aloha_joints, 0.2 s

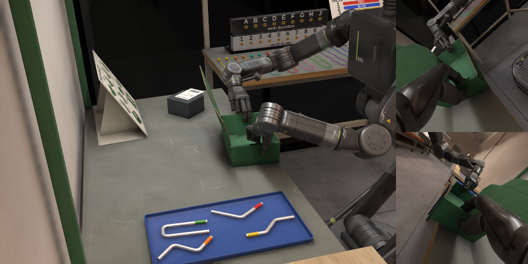R joints 45 41 -46 82 114 -64 -71, 484 -132 906, 4 44 -90, 8 89 45, 12, tips 15 40 122, 24 68 125, 6 67 125, -10 43 56, -22 42 51. L joints 47 22 -28 75 80 -92 -67, 502 116 907, 1 -15 -99, 9 98 -15, 3, tips 15 -35 123, 24 -52 126, 5 -54 124, -10 -43 56, -22 -41 51. Torso joints 320. Base. Camera 959 1401 1646, -17 -88 -44, -98 21 -6
[0.824, 0.385, -0.494, 1.315, 1.405, -1.613, -1.164, 0.03, 0.015, -0.035, 0.123, 0.024, -0.052, 0.126, 0.005, -0.054, 0.124, -0.010, -0.043, 0.056, -0.022, -0.041, 0.051, 0.790, 0.724, -0.799, 1.425, 1.998, -1.124, -1.245, 0.13, 0.015, 0.040, 0.122, 0.024, 0.068, 0.125, 0.006, 0.067, 0.125, -0.010, 0.043, 0.056, -0.022, 0.042, 0.051, 0.320, 0.000, 0.000, 0.000]

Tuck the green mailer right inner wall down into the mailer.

[0.808, 0.380, -0.503, 1.295, 1.396, -1.603, -1.182, 0.00, 0.019, -0.062, 0.112, 0.020, -0.037, 0.119, 0.005, -0.042, 0.118, -0.010, -0.043, 0.056, -0.021, -0.041, 0.052, 0.779, 0.727, -0.784, 1.415, 2.021, -1.135, -1.263, 0.00, 0.018, 0.063, 0.111, 0.022, 0.057, 0.122, 0.006, 0.056, 0.120, -0.010, 0.043, 0.057, -0.022, 0.042, 0.052, 0.320, 0.000, 0.000, 0.000]
